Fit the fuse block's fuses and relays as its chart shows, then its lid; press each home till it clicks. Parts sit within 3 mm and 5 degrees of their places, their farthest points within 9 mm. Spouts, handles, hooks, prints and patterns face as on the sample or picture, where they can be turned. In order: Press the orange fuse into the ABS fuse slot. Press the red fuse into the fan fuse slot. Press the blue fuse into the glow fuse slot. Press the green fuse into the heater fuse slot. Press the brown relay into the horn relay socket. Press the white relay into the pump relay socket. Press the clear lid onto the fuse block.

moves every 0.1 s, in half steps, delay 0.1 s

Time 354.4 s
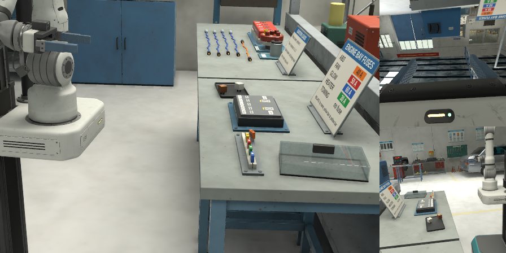C520 R438568576599507492508502600110e400498644

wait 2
R503502501498498501500
R507504500495496503500
R514506501492492507500
R520510502489488509500
R523514503486486511500
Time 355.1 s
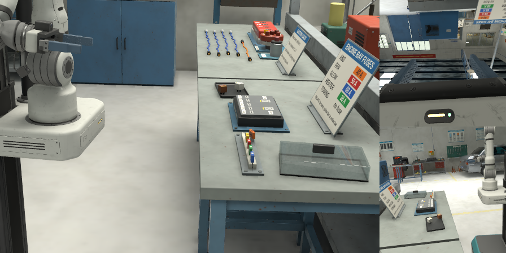C520 R440570576599511497502507600110e399498643

R527516502482482513500
R534518505479478515500
R539520507474476515500
R543522505470474516500
R546522507468470517500
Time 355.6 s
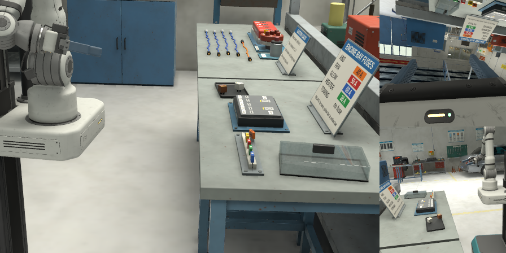C520 R450575578596526513479528594110e399498640

R550524510464466517500
R553524510460462515500
R556524511456458512500
R561524512455456511500
R565524515452454510500
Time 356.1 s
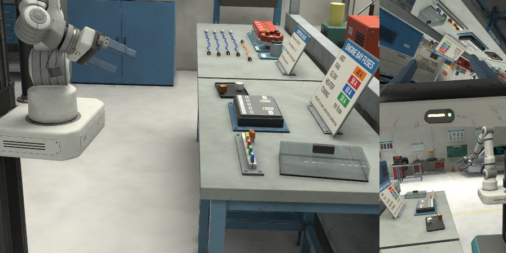C520 R465582580582547533444554563110e401498635

R569522517450452507500
R574518518448450503500
R579516522446448500500
R581514526447446497500
R584510531448444494500
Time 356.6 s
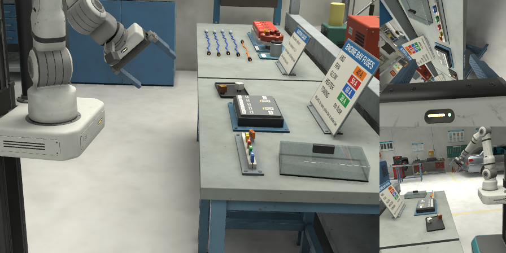C520 R486587586562568539427568499110e407499631

R588506533448444492500
R590500541449444489500
R591496546451446488500
R593494549452448487500
R592490552453448484500
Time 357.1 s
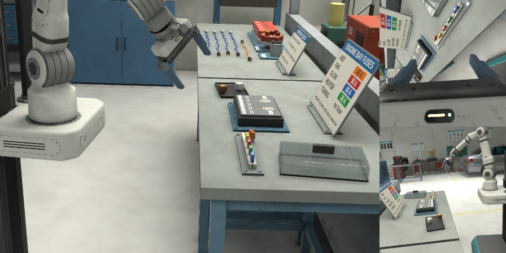C520 R511587597550580533451557434110e415500631

R589486558456450482500
R586482561459454483500
R582480563462456483500
R577478566465460481500
R570478565470464481500
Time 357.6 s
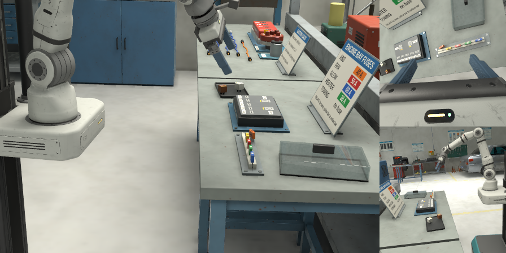C520 R534583614550583523495529405110e423501634

R560476564474466483500
R553478561476470484500
R546480557479474485500
R537482550483478487500
R529484541487482489500
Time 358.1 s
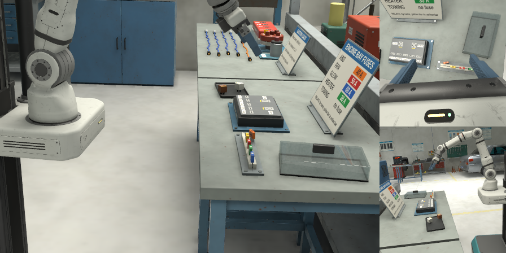C520 R548577630556581519524507403110e428502637

R523488530490488492500
R513492522494492494500
R504496511496496498500
R502498503
hold
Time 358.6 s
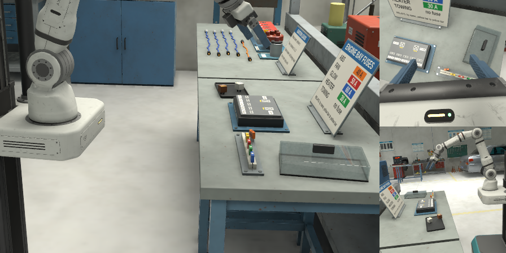C520 R551575635558579519531500405110e429502639

hold
hold
R499502498
R499508498e500508500
R500518500e500520500
R500528500e500530500
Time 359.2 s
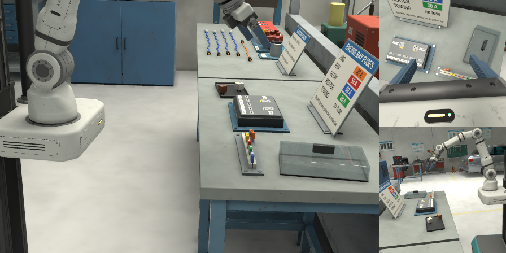C520 R551578635558579519531500405110e429504639

R500538500e500536500
R500546500e502540499
R500550500e502542499
R498548501e500542500
R498542501e500542500
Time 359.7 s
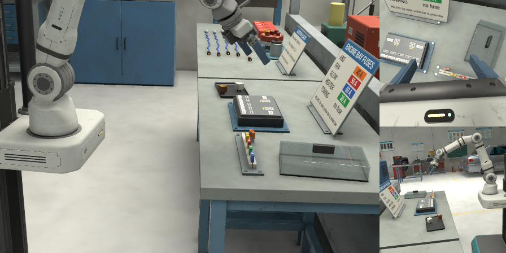C520 R551590635558579519531500405110e429515639

R500538500e500542500
R500540500e500542500
R500540500e500542500
R500540500e500542500
R500542500e500542500
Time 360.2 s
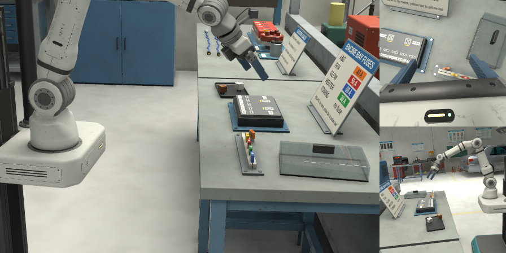C520 R552601635558579519531500405110e429526639

R500540500e500542500
R500540500e500542500
R497540499e498542501
R497544499e500542500
R500542500e500542500
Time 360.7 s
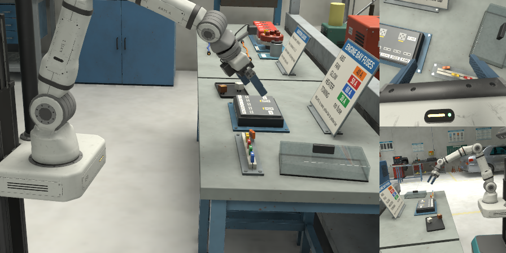C520 R551613635558579519531500405110e429537639

R500540500e500542500
R500540500e500542500
R500540500e500542500
R500540500e500542500
R500534500e498542501
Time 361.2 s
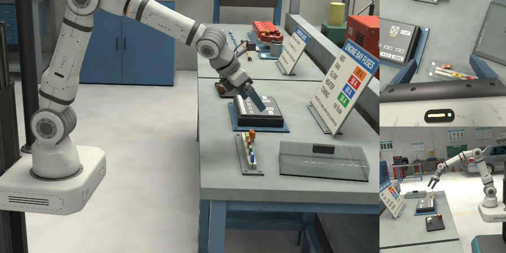C520 R551624635558579519531500405110e429549639

R500524500e497536499
R500512500e497520499
hold
hold
hold
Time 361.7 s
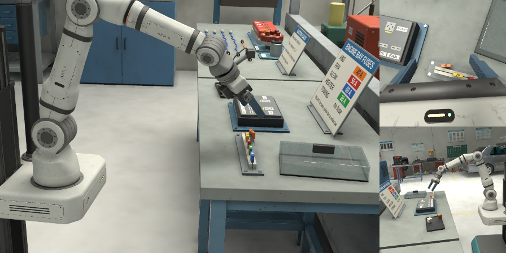C520 R551627635558579519531500405110e429554639

hold
hold
R500508500500500500460
R502516499500500500460
R503522498500500500460
R502524496500500500460
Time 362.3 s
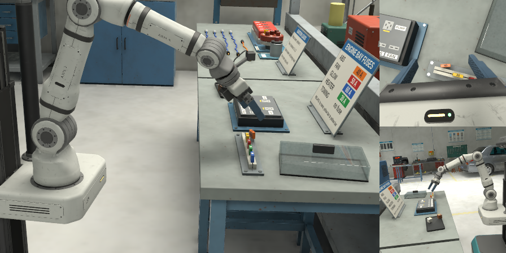C520 R552630635558579519531500405097e430554638

R501524497500502500460
R503524498502502499460
R503524498502500499460
R502524496500500500467
R502520499
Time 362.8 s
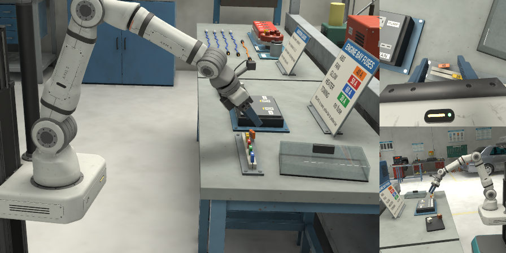C520 R553636634558579519530500405052e432555638

R503516501
R502510499
hold
hold
hold
R498508501501500497500
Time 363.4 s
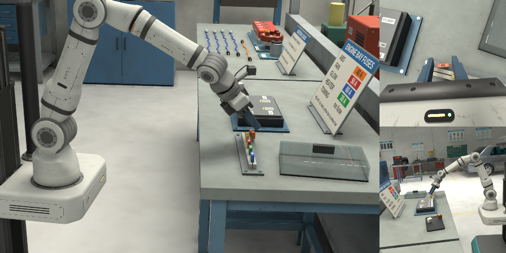C520 R553639634558579519530500405037e434555638

R498516501501500495500
R498522501
R500522500
R500520500
R500516500
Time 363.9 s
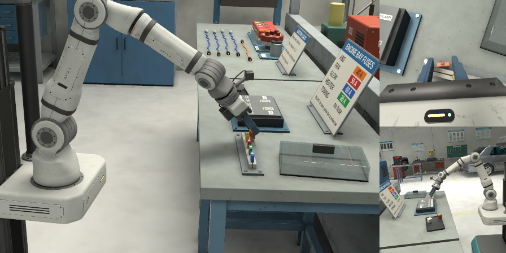C520 R553643634560578519530500405037e435556637

hold
hold
hold
R500500500500500500463
hold
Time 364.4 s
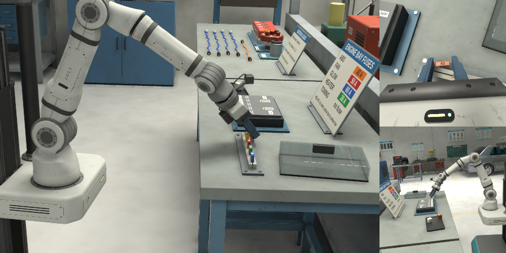C520 R553645634560578519530500405034e435556637

hold
hold
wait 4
R498494501
R498486501
R499474498
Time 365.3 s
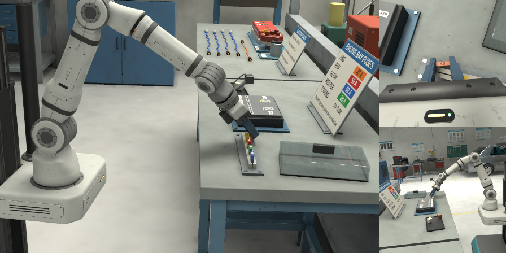C520 R553644634560578519530500405026e435556637

R500466500
R500460516500504500500
R502458534500510500500
R505464558500514500500
R505476579501516502500
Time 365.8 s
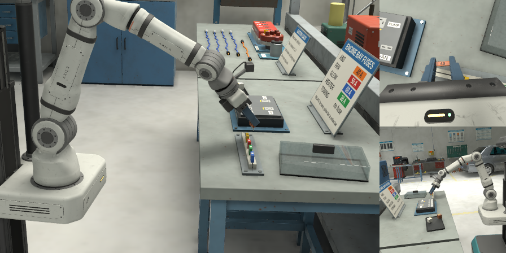C520 R553635639561578516525500403026e430554640

R506486592499516503500
R507490594500516500500
R507494594501516502500
R505494593501516502500
R504494588501516502500
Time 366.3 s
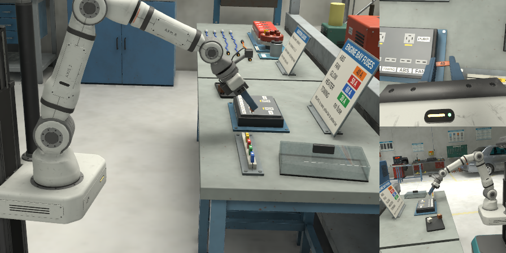C520 R555631664561579506511500401026e431555649

R506496583501516502500
R505500570501512502500
R503506552500508500500
R501510532
R501512518
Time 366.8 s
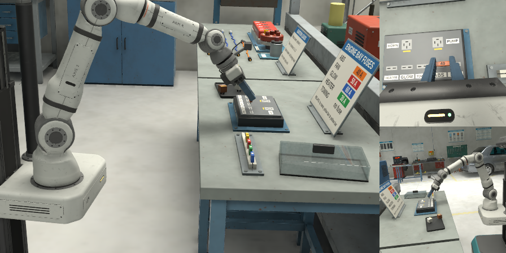C520 R556632682561579499500499400026e435557655

R500508507
hold
R500500500
hold
hold
R500504500500502500500
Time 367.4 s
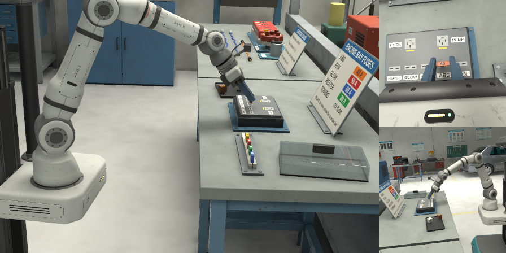C520 R556633684561579500500500400026e436557656

R502508499
R502510499
R500508500
R498508501
R500510500
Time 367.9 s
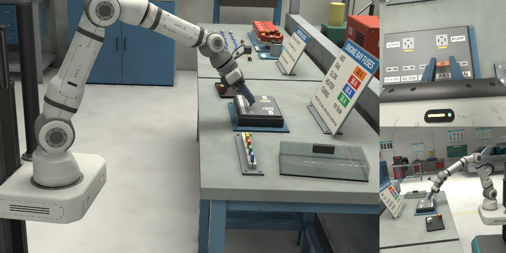C520 R556635684561579499499500400026e437557656

hold
R500504500
hold
hold
R500510500499500503500
R500518500
